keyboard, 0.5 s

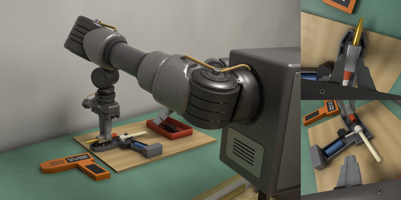R 39 459 1219, -70 65 -31, -40 0 92, 0. L -142 489 1155, 0 100 0, -64 -1 77, 21. Base. Camera 548, 1 30 95, 100 -3 0

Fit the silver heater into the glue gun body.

L> d1 f17 x21
